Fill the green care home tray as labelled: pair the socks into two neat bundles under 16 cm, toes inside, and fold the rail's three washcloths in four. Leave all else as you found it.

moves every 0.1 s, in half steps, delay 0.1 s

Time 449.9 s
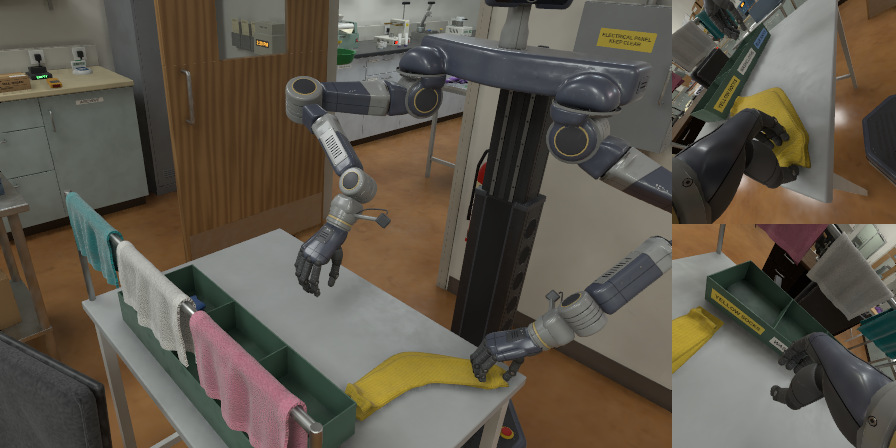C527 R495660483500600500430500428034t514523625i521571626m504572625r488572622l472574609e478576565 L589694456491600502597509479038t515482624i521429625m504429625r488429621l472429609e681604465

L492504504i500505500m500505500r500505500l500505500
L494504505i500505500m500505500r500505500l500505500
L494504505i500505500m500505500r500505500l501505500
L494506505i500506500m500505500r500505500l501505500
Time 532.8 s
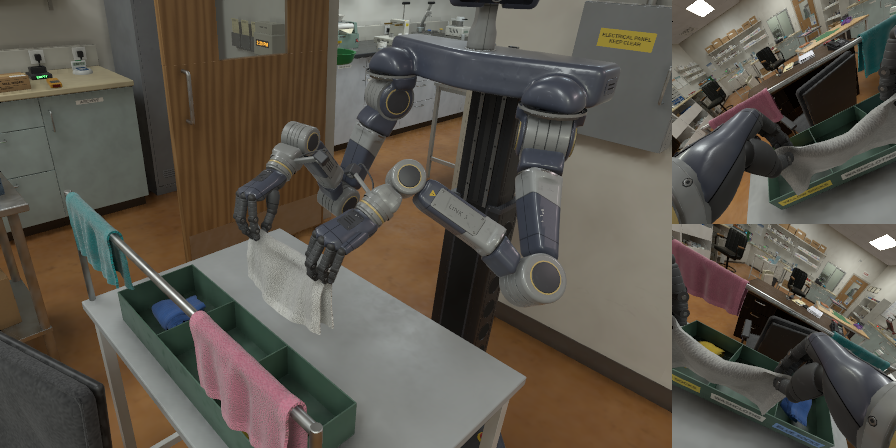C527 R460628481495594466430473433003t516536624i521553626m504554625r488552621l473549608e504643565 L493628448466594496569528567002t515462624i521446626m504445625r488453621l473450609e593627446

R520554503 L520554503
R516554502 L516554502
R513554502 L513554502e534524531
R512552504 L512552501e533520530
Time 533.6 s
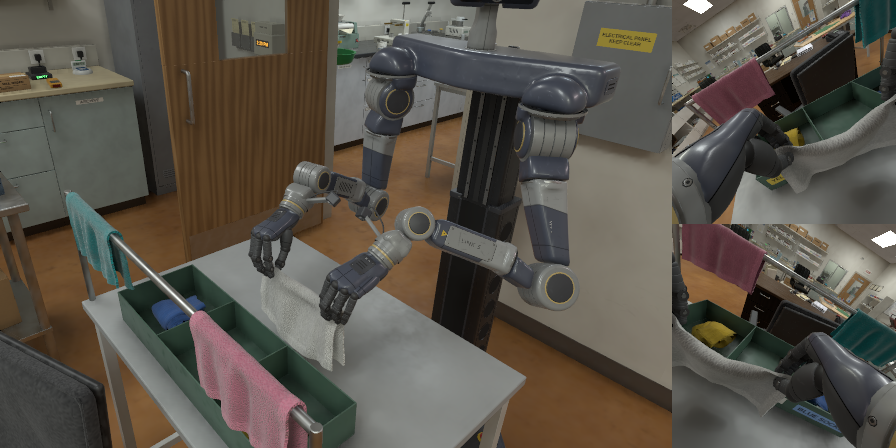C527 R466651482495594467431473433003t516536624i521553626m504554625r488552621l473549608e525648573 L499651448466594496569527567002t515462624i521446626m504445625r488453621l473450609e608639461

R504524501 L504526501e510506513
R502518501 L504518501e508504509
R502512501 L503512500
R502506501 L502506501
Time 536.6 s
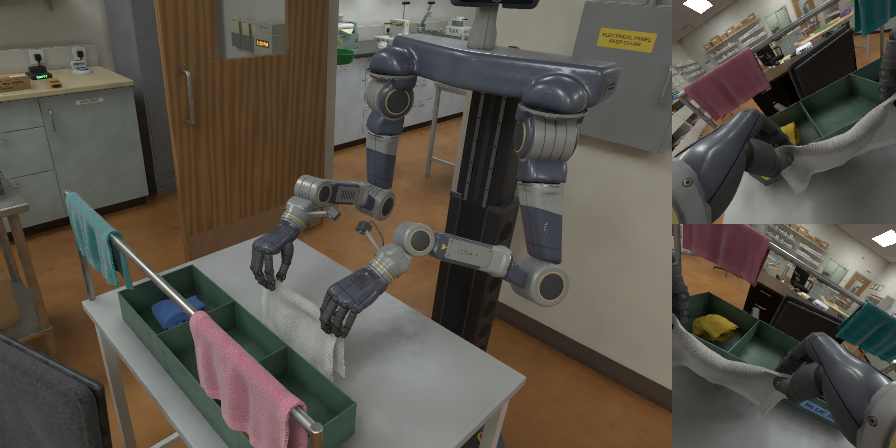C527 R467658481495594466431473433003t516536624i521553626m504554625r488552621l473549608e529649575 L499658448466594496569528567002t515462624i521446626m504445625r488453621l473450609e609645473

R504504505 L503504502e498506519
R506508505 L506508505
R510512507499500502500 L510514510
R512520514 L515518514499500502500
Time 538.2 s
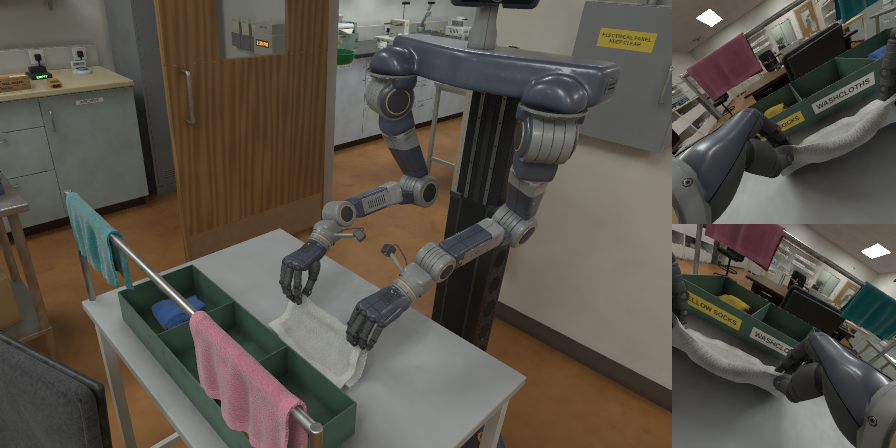C527 R482679496489591461432465435003t516536624i521553626m504554625r488552621l473549608e562642586 L514679463460591491567536565002t515462624i521446626m504445625r488453621l473450609e614640531

R528526526498500503500 L528524526498500503500e534484518
R528524526498500503500 L528524526498500503500
R528524526496500502500 L527524528496500502500
R528522526496500502500 L528524526
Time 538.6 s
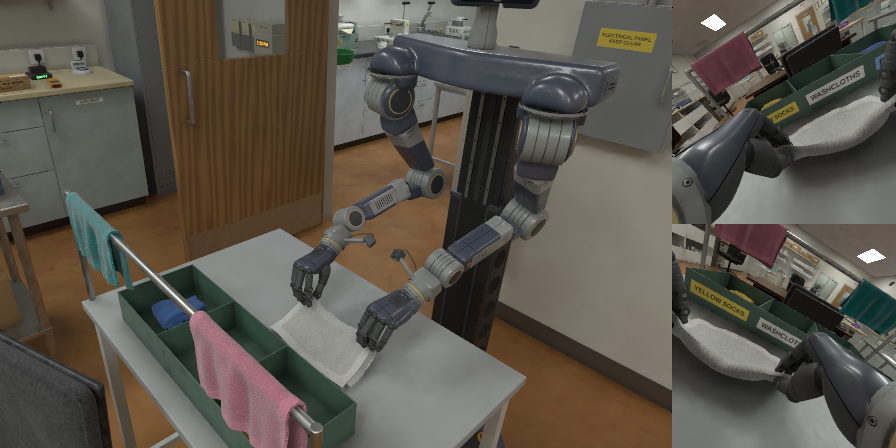C527 R487684501487590459433462436003t516536624i521553626m504554625r488552621l473549608e566639590 L520684467458590489566539564002t515462624i521446626m504445625r488453621l473450609e620637534

R528520526498500503500 L528520526498500503500
R527518528498500503500 L528518526
R528516526498500503500 L528516526499500502500
R524510521 L523510522499500502500
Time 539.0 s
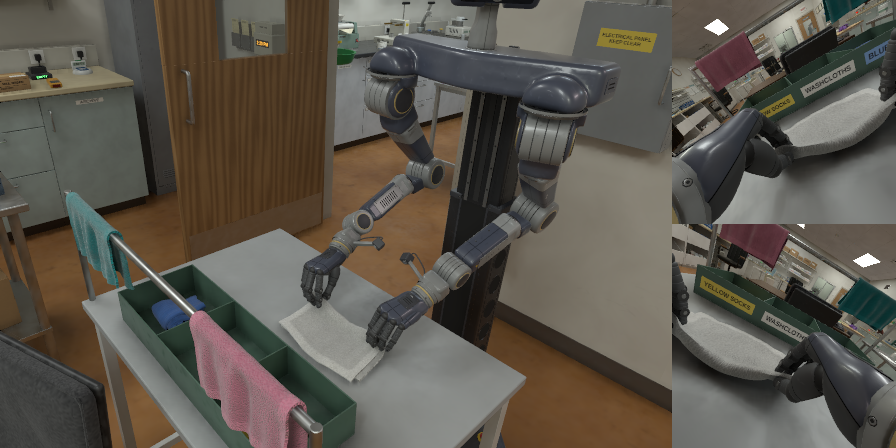C527 R493688507486589457434459437003t516536624i521553626m504554625r488552621l473549608e566635600 L525688473457589487566541563002t515462624i521445626m504445625r488453621l473450609e626634537

R520508517499500502500 L518506519499500502500
R512504511 L512504511
R507502508 L507504508
hold
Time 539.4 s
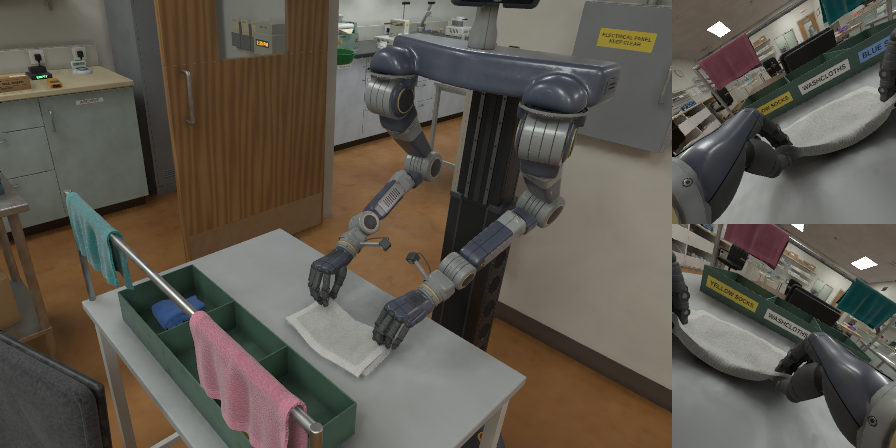C527 R496690510485589456434458437003t516536624i521553626m504554625r488552621l473549608e565632607 L529690477456589487565542563002t515462623i521445626m504445625r488453621l473450609e630631539

R502500501
hold
L500500500499500502500
hold
hold
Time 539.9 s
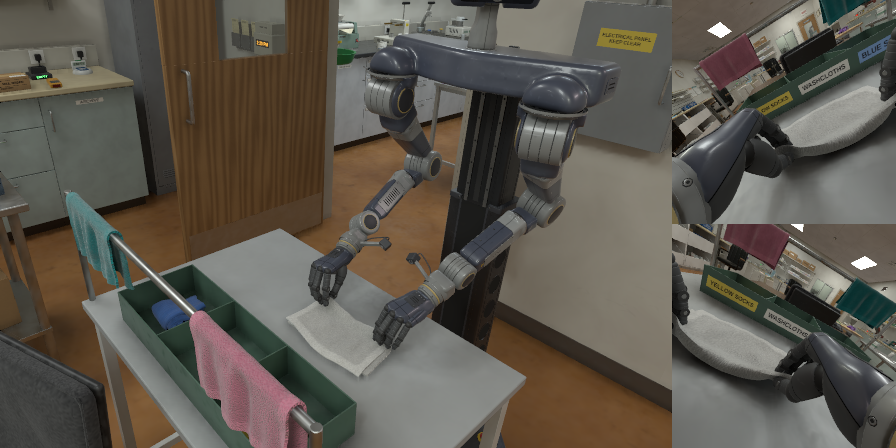C527 R497690510485589456434458437003t516536624i521553626m504554625r488552621l473549608e565631608 L529690477455588486565543563002t515462623i521445626m504445625r488453621l473450609e631631539

hold
hold
R501500498
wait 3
Rt501513496i500493497m500498499r500503500l499504501 L502498501t501490496i499508497m500502499r500497500l499497500
R502496501t500500499i500505499m500507500r500510501l498511502 L502496501t500502499i500496499m500493500r500488501l498490501
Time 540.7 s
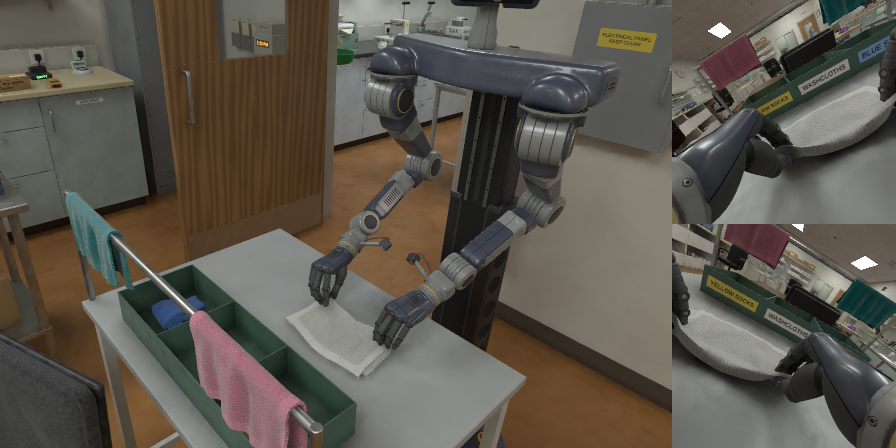C527 R497690510485589456434458437003t516536624i521553626m504554625r488552621l473549609e565632607 L529690477455588486565543563002t515462623i521445626m504445625r488453621l473450609e631631539

Rt499489500i500517501m500514500r500517501l500518501 Lt500513501i500485500m500486501r499476502l499482501
R502496501t499485501i500517500m500514500r500513500l500518500 L502498501t500516501i500483499m500485500r500483500l500481500
R502496501t499486501i500513499m500512500r500511500 L503496502t500514501i500487500m500490500
R502496501t500494500i500505499m500506500l501508499 Lt500506500i500495500m500496500r500495499l501493499
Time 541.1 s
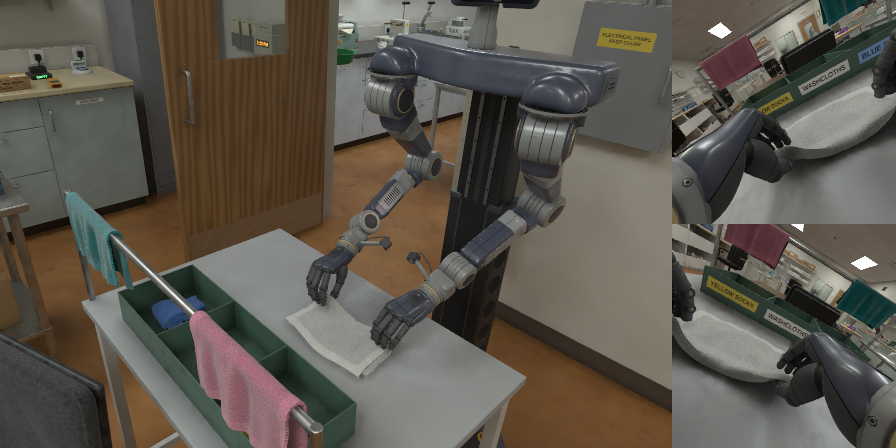C527 R497689510485589456434458437029t515525624i521569626m504568625r487568621l472569610e566631608 L529689477455588486565543563029t515475624i521431625m504430625r487432622l472430610e631630540

R502498501 L502498501
R502498501
Rl500501500
Ri500499500
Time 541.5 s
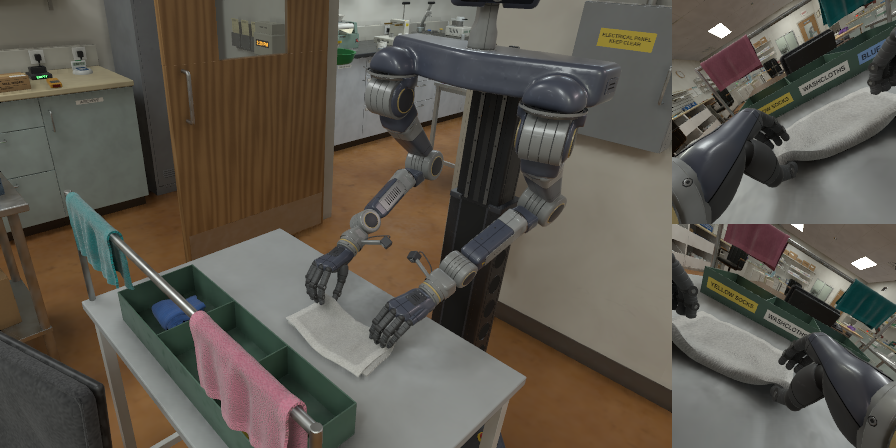C527 R497689510485589456434458437035t515522624i521572625m504572625r487572622l473575609e566631608 L529689477455588486565543563035t515478624i521428625m504428625r487428621l472426609e631630540

hold
Rt500496500i500504500m500504500r500505500l500504500 Lt500504500i500496500m500496500r500496500l500496500
R502498501 L502496501
R502492501 L502492501
R502484504r500501500 L504486501
R502478504t500499500 L504480501
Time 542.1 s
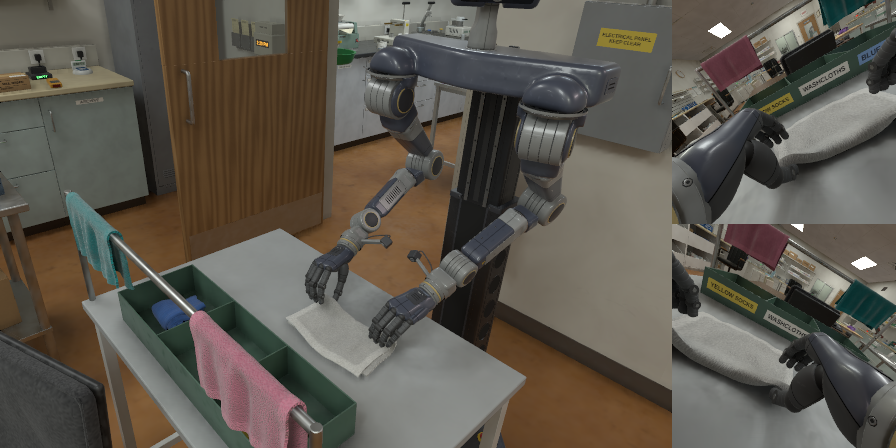C527 R497687511485589456434458437043t515518624i521576625m504576625r487577622l473578609e568630608 L530688477455588486565543563043t515482624i521424625m504424625r487424622l473422609e632629540

R504470505 L506472502
R502464507 L509466502
R501468508502496501500 L510464500501500498500
R500474507503492500500 L508466496501502496500
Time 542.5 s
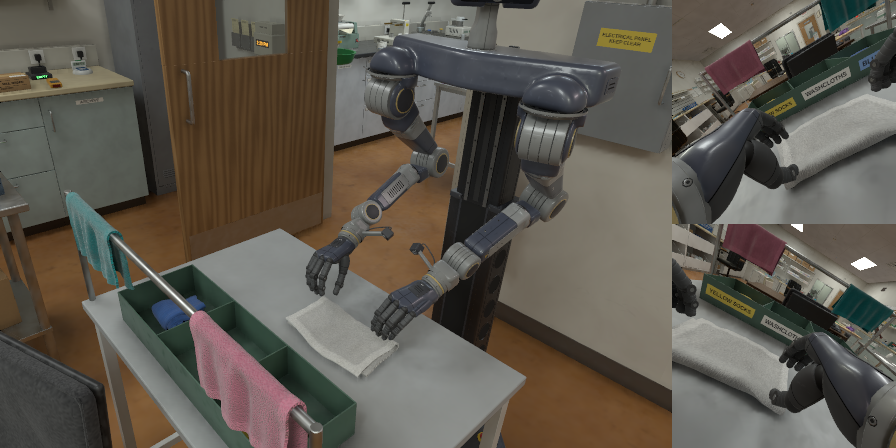C527 R497682512485589456434458437044t515518624i521576625m504576625r487577622l473578609e571628607 L531682478455588486565543563043t515482624i521424625m504424625r487424622l473422609e633627542

R495482504506484499500e485508506 L504472491502504494500
R487486500510478500500e468518506 L504476485502506491500
R486490499513474500500e455524506 L503478480503506490500
R483492500513472500500e452526501 L504480475504506488500
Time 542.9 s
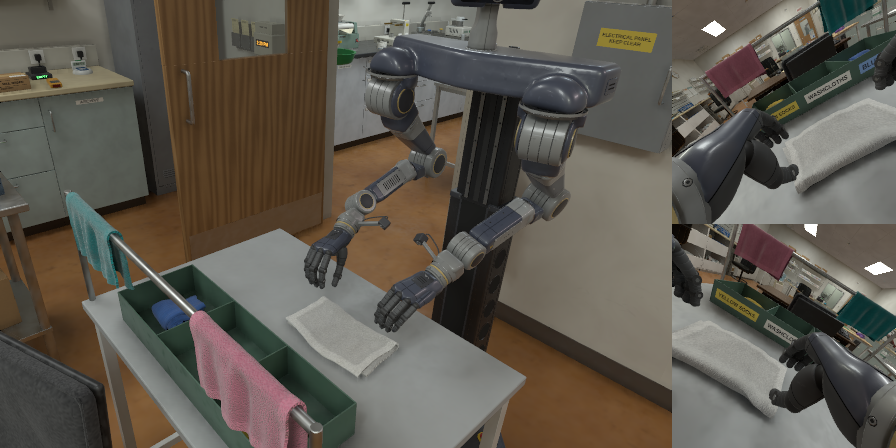C527 R496677513489591459442461429044t515517624i521576625m504576625r487577622l473578609e567629609 L532676476459591488569539561043t515482624i521424625m504424625r487424622l473422609e634627541

R481492498513472500500 L504482471504506488500
R482490497513472500500 L504484468504506488500
R484492495513472500500 L504486465504506488500
R482494494513472500500 L504486465503506490500
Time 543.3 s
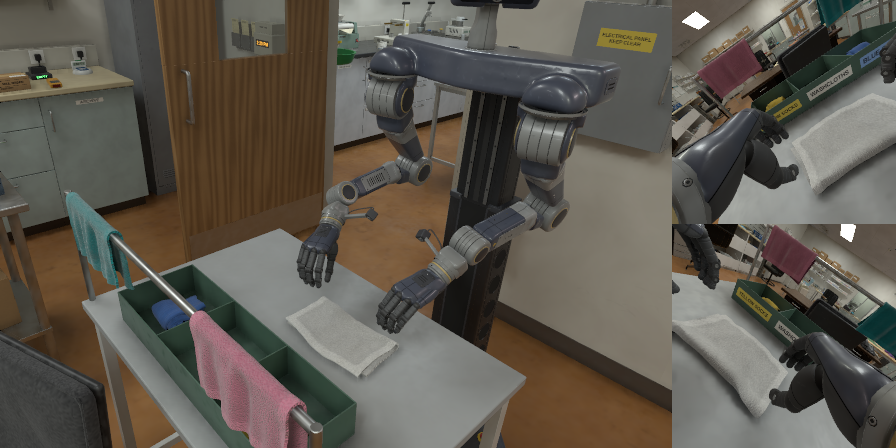C527 R493676513498594467459469414044t515517624i521576625m504576625r487577622l473578609e557636608 L533672470467594493575531559043t515482624i521424625m504424625r487424622l473422609e632633535

R482496494513472500500 L502484467503506490500
R484498495513472500500 L504484468504506488500
R488498493513472500500 L506484469504506488500
R490498493511472498500 L507484470503506490500
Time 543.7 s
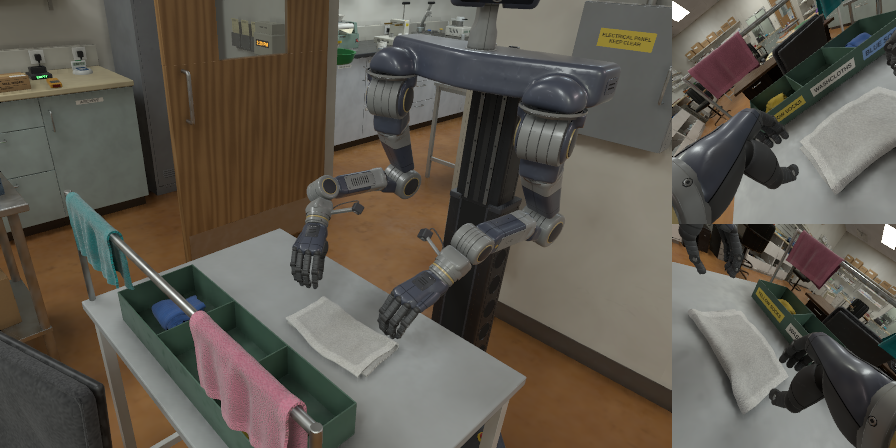C527 R489675512504597477481479404044t515517624i521576625m504576625r487577622l473578609e546644595 L534669462476597497580521556043t515482624i521424625m504424625r487424622l473422609e625641525

R492500494509470502500 L506484472502506491500
R495502494505466504500 L506484475500506490500
R495502494504466505500 L508484476500506490500
R495504494502466504500 L507484478499506492500
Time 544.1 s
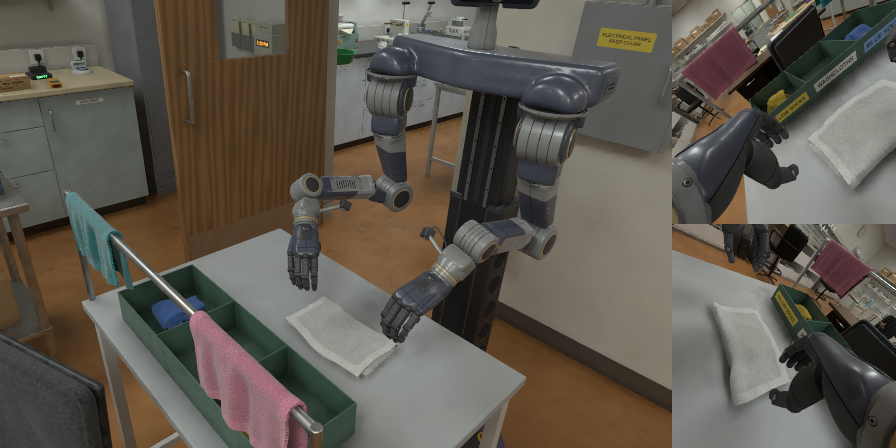C527 R487675510508598484505484401044t515517624i521576625m504576625r487577622l473578609e540648583 L536665456484599499584514552043t515482624i521424625m504424625r487424622l473422609e620645517

R495508494502466504500 L507484478499508492500
R495508494502466507500 L508484476499508492500
R495510494502466507500 L508484476499506492500
R495512494502466504500 L508484479500506490500
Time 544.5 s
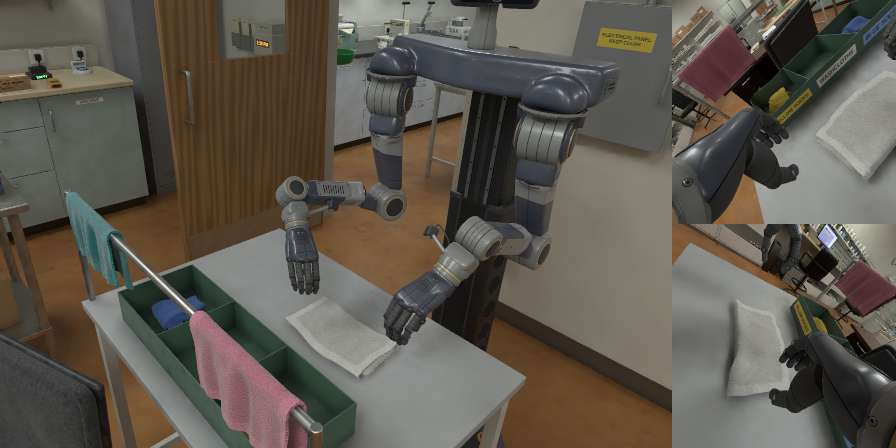C527 R486677509507599487527486405044t515517624i521576625m504576625r487577622l473578609e536649574 L537662451489599500587510548043t515482624i521424625m504424625r487424622l473422609e616647512

R498512493502466504500 L508486479500506490500
R498512493504468505500 L507486480500506493500
R498512496504472505500 L506486482499506494500
R498510496502476504500 L506488485499506494500
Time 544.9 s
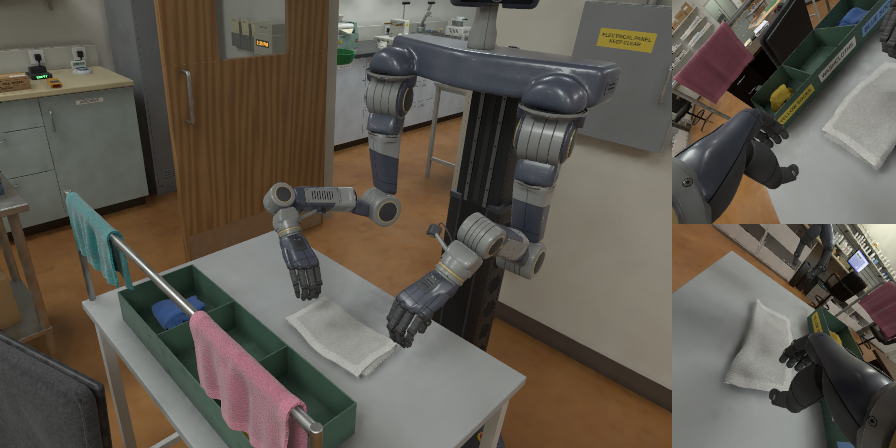C527 R485680507507599491551489415044t515517624i521576625m504576625r487577622l473578609e531648564 L539660446496600500590504544043t515482624i521424625m504424625r487424622l473422609e610648504

R500508497502482501500 L506492489499504494500
R500506497502486501500 L503494492501502496500
R500504500500490503500 L502496497
R500502500 L501496498
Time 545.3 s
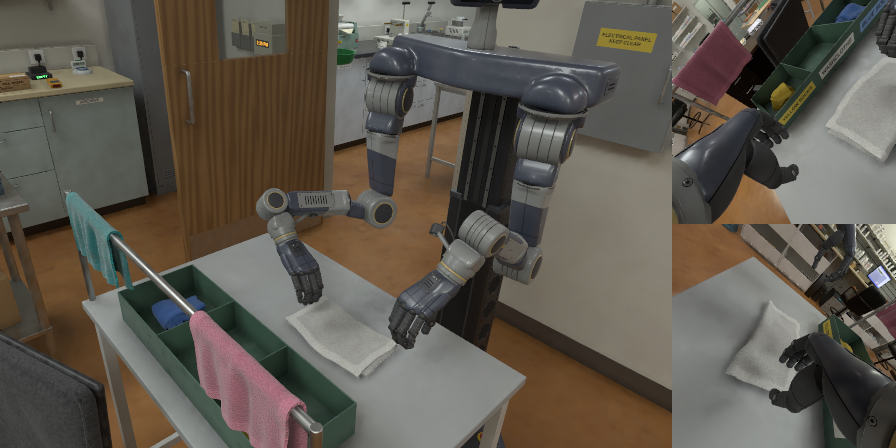C527 R484682506506600493563491423044t515517624i521576625m504576625r487577622l473578609e528648560 L540658443500600500591500541043t515482624i521424625m504424625r487424622l473422609e607649500

hold
hold
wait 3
R503498502 L503498502
hold
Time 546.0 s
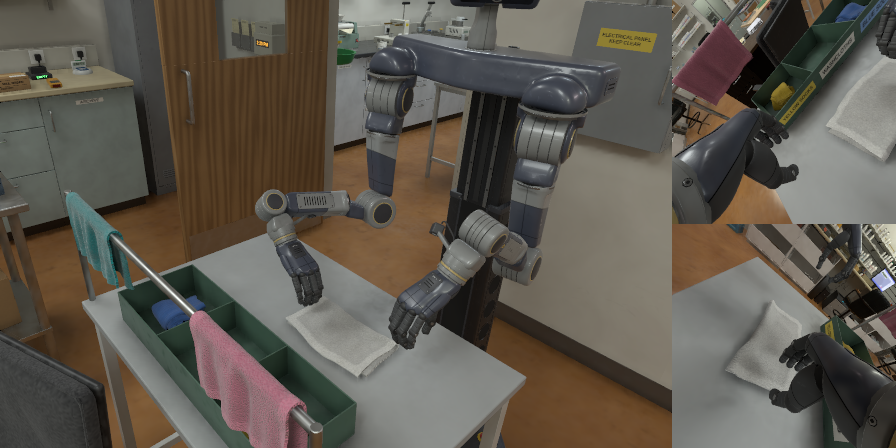C527 R484682506505600493565491424044t515517624i521576625m504576625r487577622l473578609e527647560 L540657443500600500591500541043t515482624i521424625m504424625r487424622l473422609e607649499

hold
hold
R506506502500498500500t500501500i500499500r500498500l500499500
R513514502t501505500i500497500m500498500
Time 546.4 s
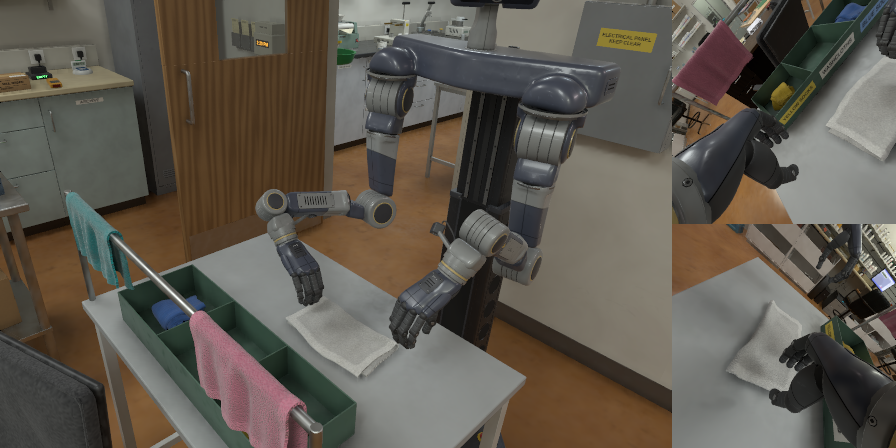C527 R484682506505600493565491424044t515517624i521576625m504576625r487577622l473578609e528648560 L540657443500600500591500541043t515482624i521424625m504424625r487424622l473422609e607649499

R516520502500496500500t501500500i500499500m501500500
R516524502500496500500t500500501m500499500
R512528501500496500500t500499500
R506530499
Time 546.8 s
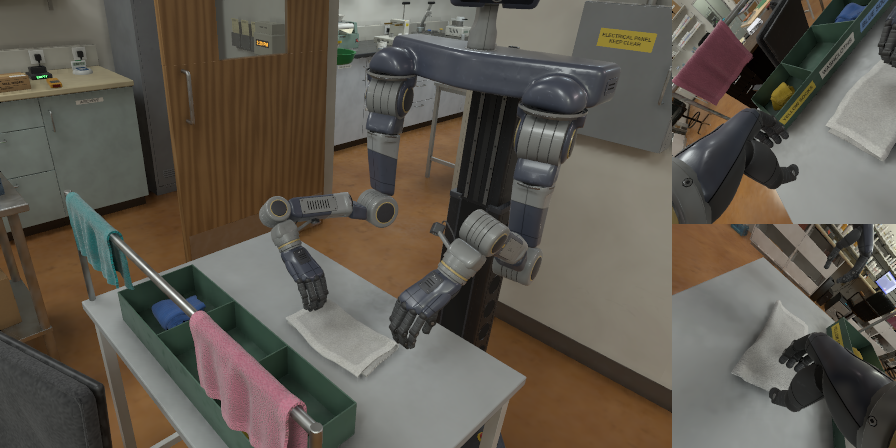C527 R488688507506600494567491427041t515519625i521575625m504575625r487575622l473578609e529648562 L540657443500600500591500541043t515482624i521424625m504424625r487424622l473422609e607649499

R502526501
R500518503
R502510501
hold
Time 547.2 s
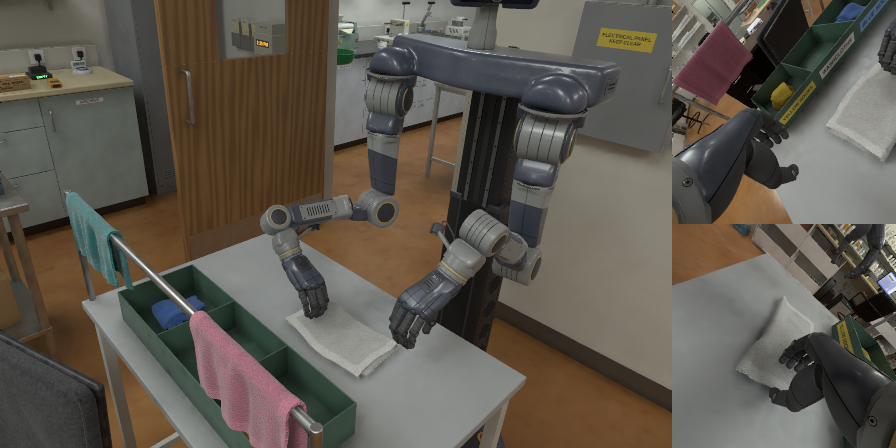C527 R488692507506600494568491427041t515519624i521575625m504575625r487575622l473578609e529648563 L540657443500600500591500541043t515482624i521424625m504424625r487424622l473422609e607649499

hold
hold
R502502501
R502506501
R500508503
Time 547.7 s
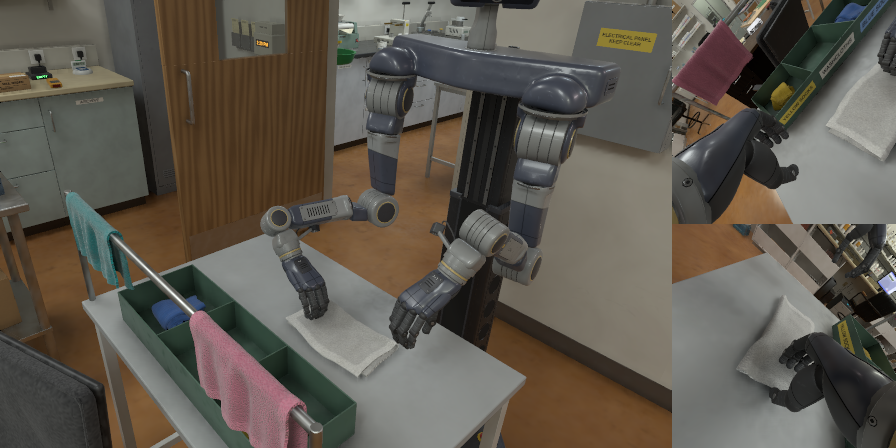C527 R488693506506600494568491427041t515519624i521575625m504575625r487575622l473578609e530648563 L540657443500600500591500541043t515482624i521424625m504424625r487424622l473422609e607649499

R500508503
R502506501
hold
Rm501500500
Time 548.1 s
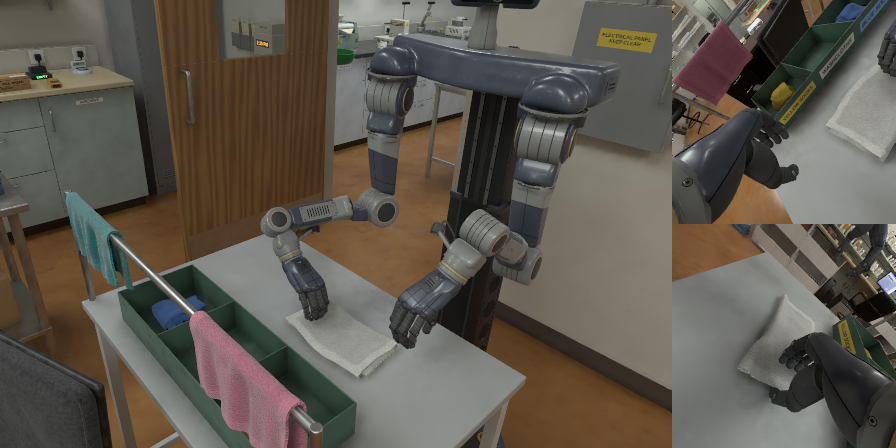C527 R488694506506600493567491427041t515519624i521575625m504575625r487575622l473578609e530648563 L540657443500600500591500541043t515482624i521424625m504424625r487424622l473422609e607649499

Rt499500500
Rt499504500i500496500m500496500r500496500l499496500
Ri500495500r500495500l499495500
R504506498i500495500m500495500r500495500l500495500
R505506496t500504500i500495500m500495500r500495500l500495500
R506506499t500504500i500495500m500496500r500495500l500495500
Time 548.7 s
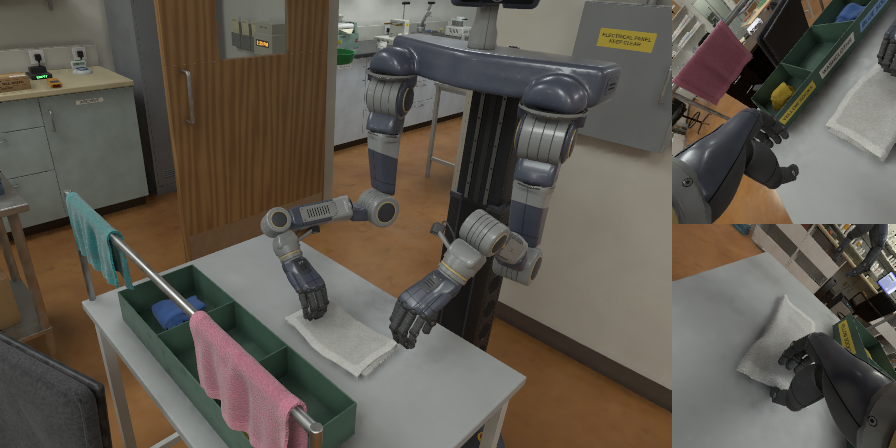C527 R488694506506600494567491427036t515520624i521571625m504571625r487571622l472573609e530648563 L540657443500600500591500541043t515482624i521424625m504424625r487424622l473422609e607649499

R506504499t500505500i500495500m500496500r500495500l500495500
R506504499t500505500i500494500m500496500r500495500l500495500
R504504498t500505500i500494500m500496501r500495500l500495500
R503504500t500505500i500494500m500496501r500495500l500495500
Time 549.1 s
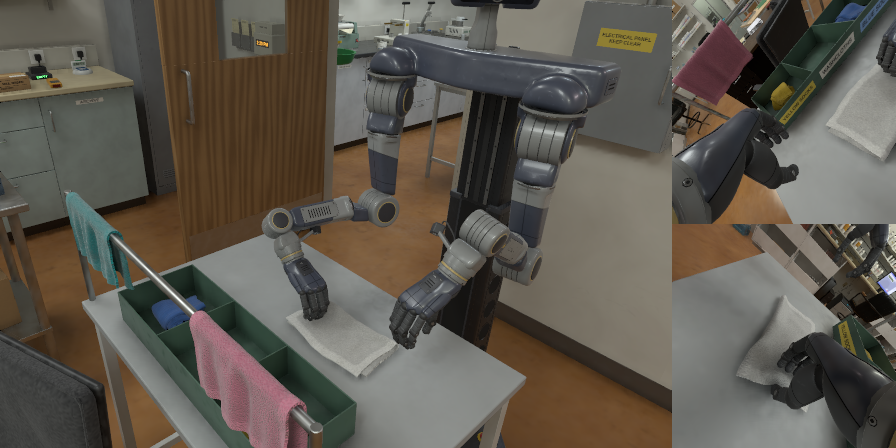C527 R489694505506600493568491427026t515525624i521566626m504566625r487565622l472567609e530648563 L540657443500600500591500541043t515482624i521424625m504424625r487424622l473422609e607649499

R504506501t500505500i500493499m500496500r500495500l500495500
R504506501t500505500i500493499m500495500r500494500l500495500 L500500503
R503506500t500505500i500493500m500495500r500494500l500495500
R503504500t500505500m500496500r500494500l500495500
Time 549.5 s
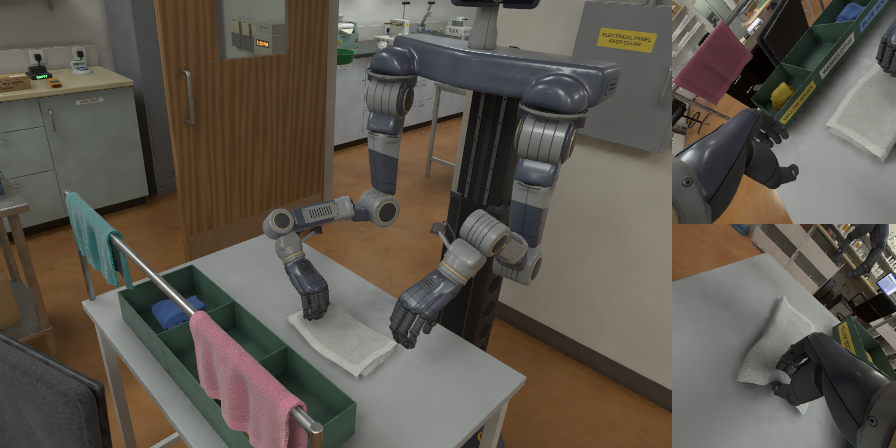C527 R490694504506600493568491427015t515530625i521560626m504561625r487559622l472560609e530648563 L540657443500600500591500541043t515482624i521424625m504424625r487424622l473422609e607649499

R504506501t500506499i500493499m500495500r500494500l500495500
R504506501t500508499i500498499m500495500r500494499l500495500
R506506499t500504499m500495500r500494499l500495500
Rm500494500l500495500
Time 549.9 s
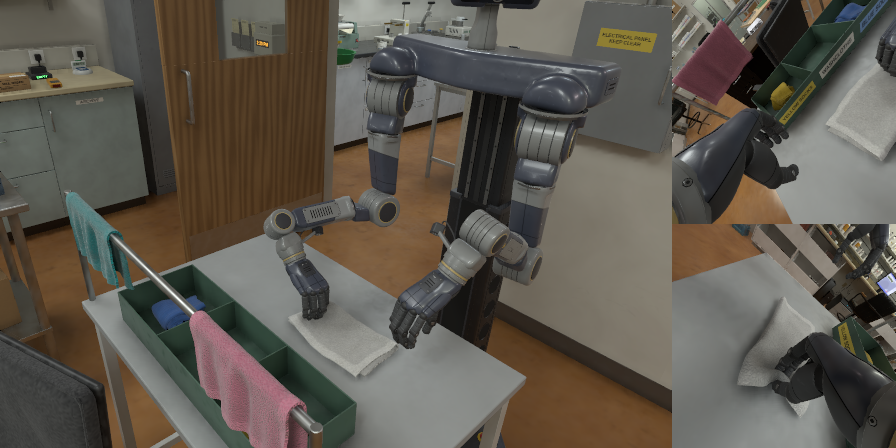C527 R490693503506600493568491427010t515531625i521556626m504556626r487551622l472554609e530648564 L540657443500600500591500541043t515482624i521424625m504424625r487424622l473422609e607649499

R503506500t500510498i499496499m500499499r500499500l500499500
R502506501t501518495i499492498m500498498r500501500
Rt502526491i499488496m500496497
Rt503527490i499487495m500494498
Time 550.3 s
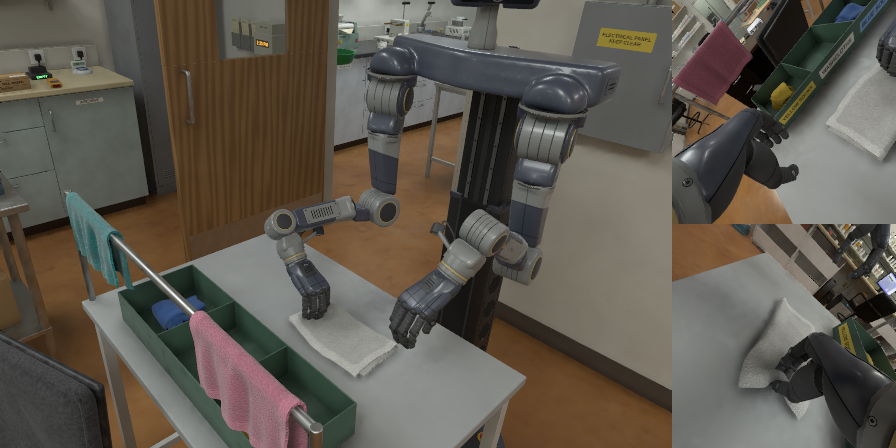C527 R491694503506600493568491427007t515532625i521555626m504554625r487549621l472551609e530648564 L540657443500600500591500541043t515482624i521424625m504424625r487424622l473422609e607649499

hold
Rl500499500
Rr500499500
R502502501
R502496501
R503486500
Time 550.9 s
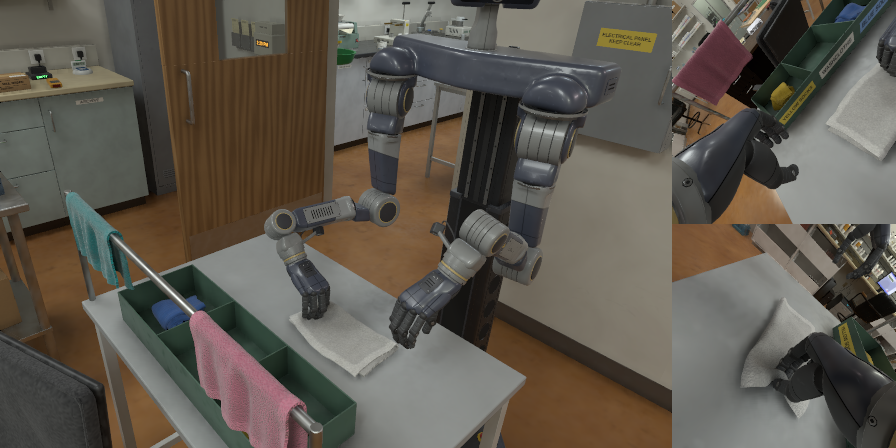C527 R491693503506600493568491427005t515534625i521555626m503554625r487548622l472550609e530648564 L540657443500600500591500541043t515482624i521424625m504424625r487424622l473422609e607649499

R505472496i499487495m501494497
R506460495t502524491
R508452493500502500500
R510450490502504501500
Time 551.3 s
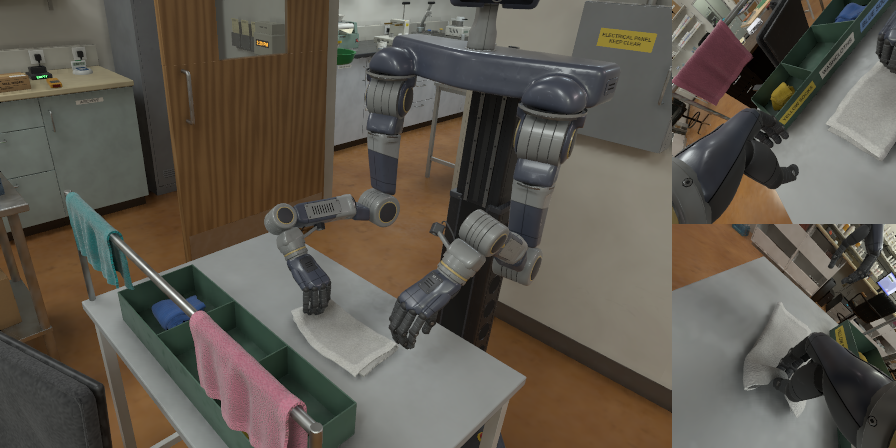C527 R491688502506600494568492427004t515535625i520555626m504554625r487548622l472550609e530648564 L540657443500600500591500541043t515482624i521424625m504424625r487424622l473422609e607649499

R512450487503506502500
R515450484503506502500i500486495
R516450482503506502500
R516452479503506502500e500496480
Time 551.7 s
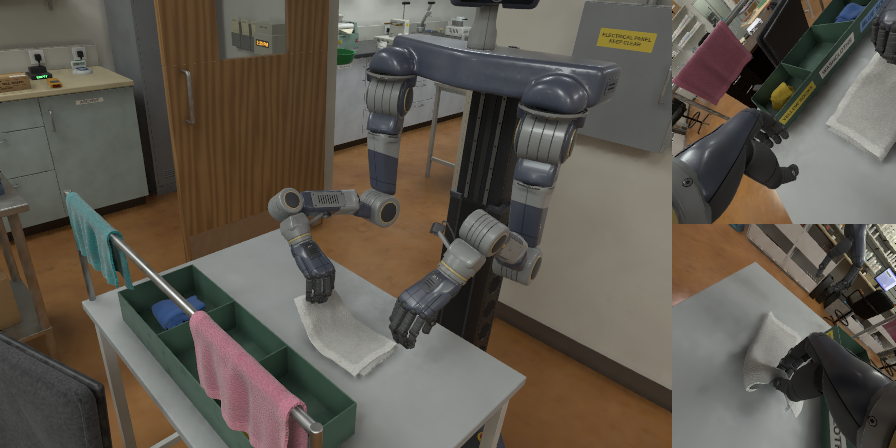C527 R494677499504600495565494424004t515535625i520555626m504554625r487548622l472550609e530648562 L540657443500600500591500541043t515482624i521424625m504424625r487424622l473422609e607649499

R516452479503508502500t502524491l500499500e500496477
R514452481502512501500m501493497r500499500
R513452480502514501500
R513452480502516501500
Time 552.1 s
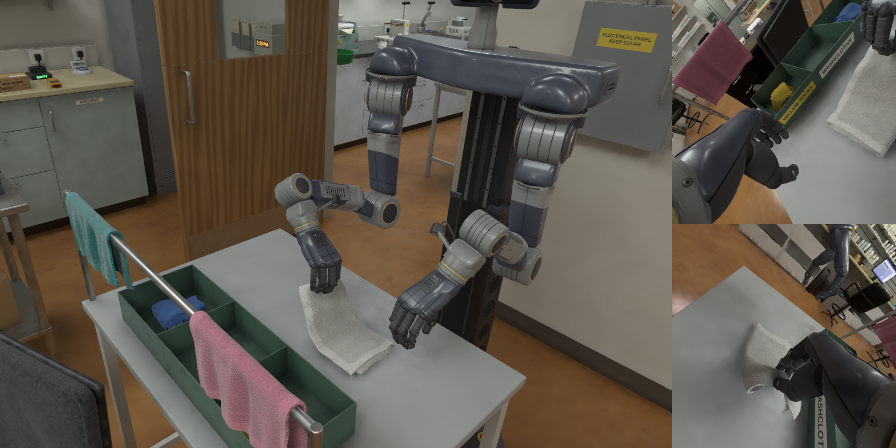C527 R497667495502600497560496420004t515535625i521554626m504554625r487548622l472550609e530647559 L540657443500600500591500541043t515482624i521424625m504424625r487424622l473422609e607649499

R514452478502518501500m500493497
R512454477502520501500
R512454477502520501500
R511454476502520501500
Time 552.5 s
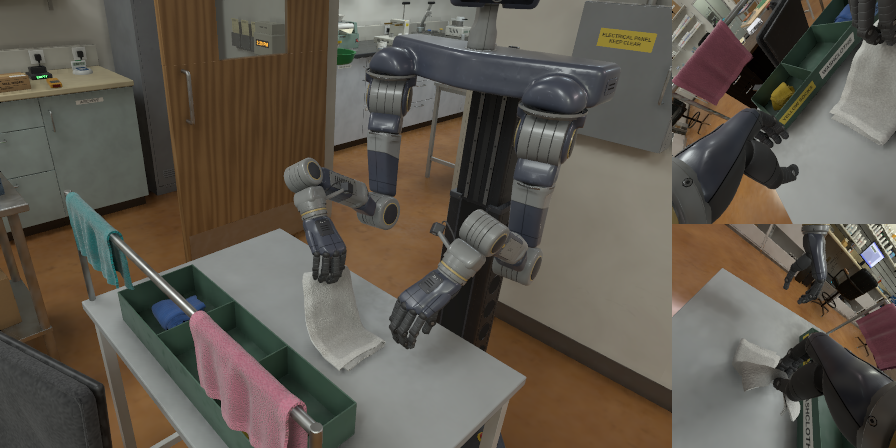C527 R499656490501600498548498413004t515535625i521554626m504554626r487548622l473549609e529647555 L540657443500600500591500541043t515482624i521424625m504424625r487424622l473422609e607649499

R510458477502518501500t503525491
R508464479502514501500
R506472482500512500500
R506480489500508500500t503525490i499486494
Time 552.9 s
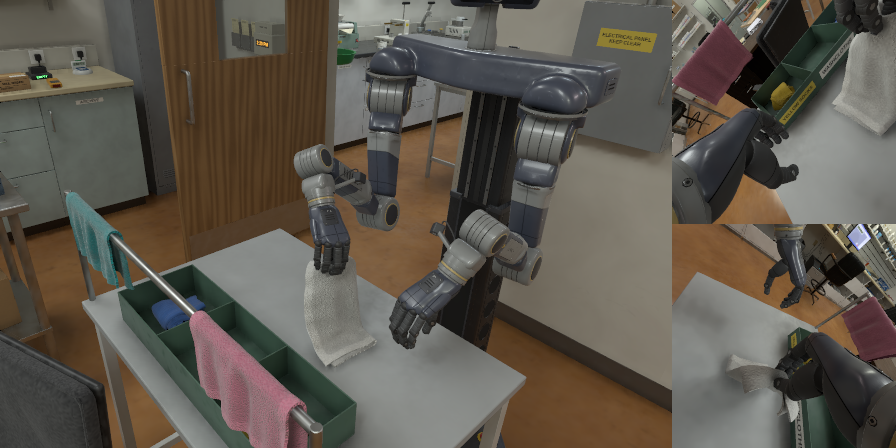C527 R501648484500600500536500407004t514535625i521554626m504555626r487548622l473549609e529645549 L540657443500600500591500541043t515482624i521424625m504424625r487424622l473422609e607649499

R504488495500504500500m500492496
R500494500500502500500
hold
R500500503m501492497
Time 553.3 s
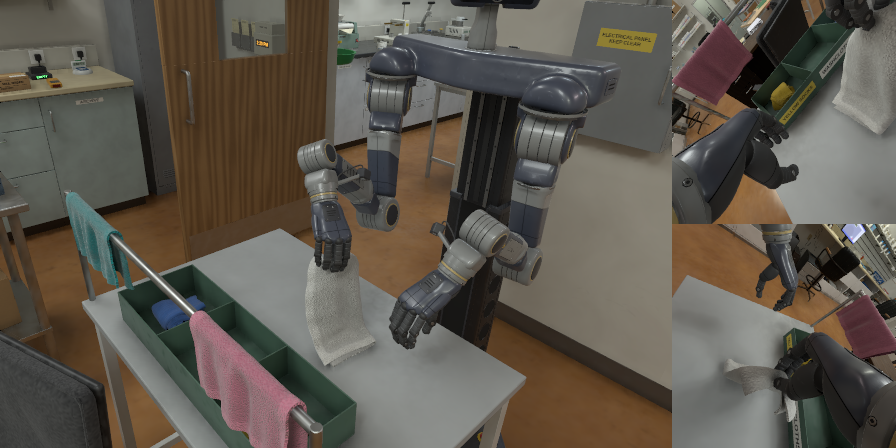C527 R502645482500600500532500405004t515536625i522554626m503554626r487548622l473549609e528644547 L540657443500600500591500541043t515482624i521424625m504424625r487424622l473422609e607649499

hold
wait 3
R502498501
R502496501500502500500 L499498502
R500492500500504500500 L499496502
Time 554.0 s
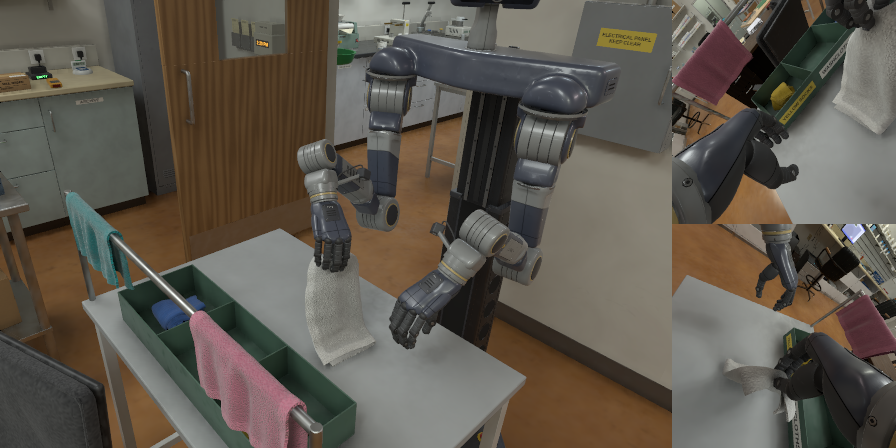C527 R502645482500600500532500405003t515536625i522554626m503554626r487548622l473549609e528644547 L540657443500600500591500541043t515482624i521424625m504424625r487424622l473422609e607649499

R499490502500504500500 L499494502500502500500
R497486500500506500500 L497494500
R496482499500510500500 L496492499499500502500
R495478496500512500500 L493490500
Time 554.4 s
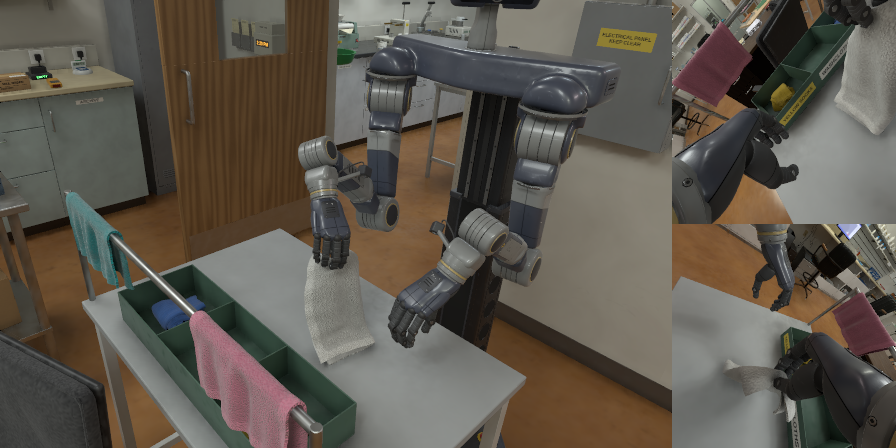C527 R501642482500600500528500404003t515536625i523554626m503554626r487548622l473549609e528644546 L539656443500600500592500540043t515482624i521424625m504424625r487424622l473422609e606649498

R495474496500512500500 L493488500499500502500
R492470497499514502500 L493488500
R491470496500516500500 L491488498499502502500
R489470494500518500500e500486473 L491488498
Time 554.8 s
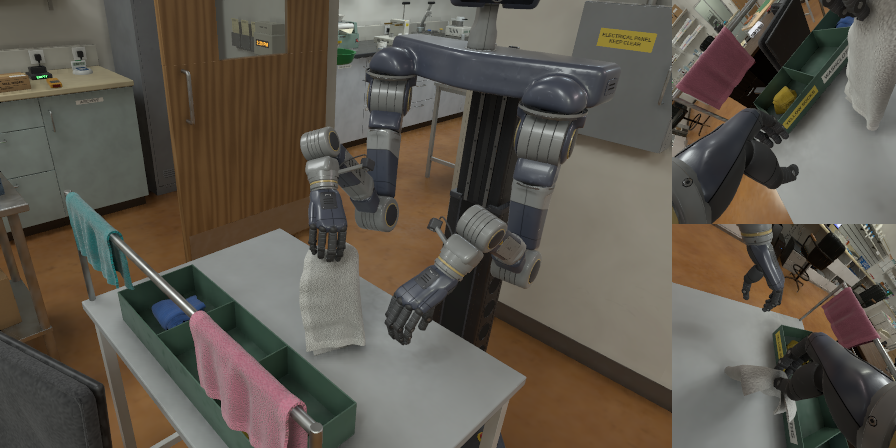C527 R499637481500600500518500402003t514536625i523554626m503554626r487548622l473549609e527642542 L537654442499600500592501540043t515482624i521424625m504424625r487424622l473422609e605649496

R488468496500518500500 L490486500499500502500
R488468496500518500500 L488486499499500502500
R486470495500520500500 L488486499
R485472494500520500500 L487486500499502502500
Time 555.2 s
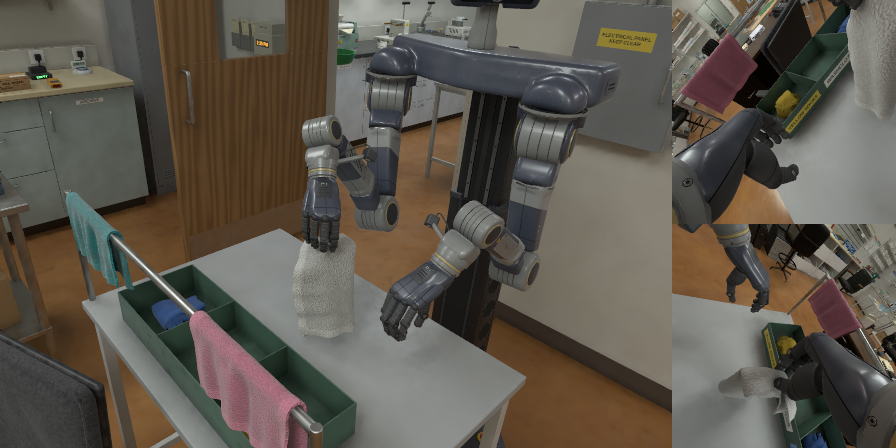C527 R497630479500600500505500400003t514536625i523554626m503554626r487548622l473549609e527639537 L535651441498600499592503540043t515482624i521424625m504424625r487424622l473422609e603649493

R485474494499518502500 L487486500
R485478494500518503500 L487486500500500503500
R482480494500520500500 L487488500499500504500
R482480494500520500500 L487488500
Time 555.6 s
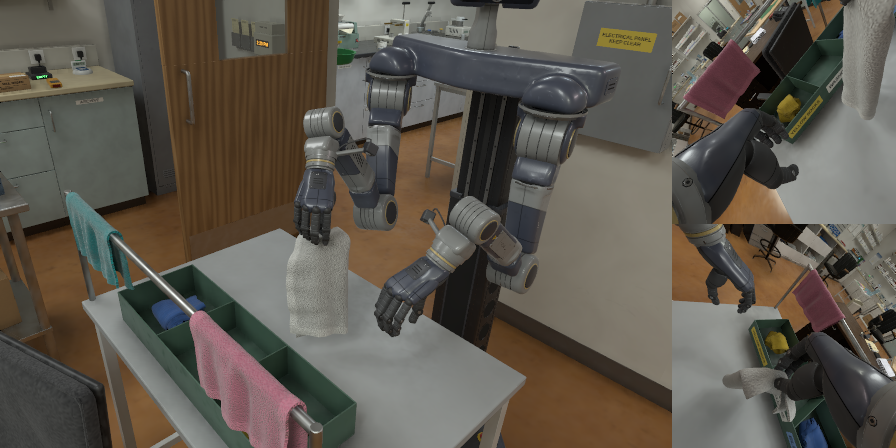C527 R493625477500600500490500401003t513536625i523554626m503554626r487548622l473549609e526636532 L532649441496600499592504539043t515482624i521424625m504424625r487424622l473422609e601648490

R481480496500518500500 L487488500
R480480497500518500500 L487488500499502502500
R478482496500520500500 L487488500
R475482496499520502500 L487488500499500502500
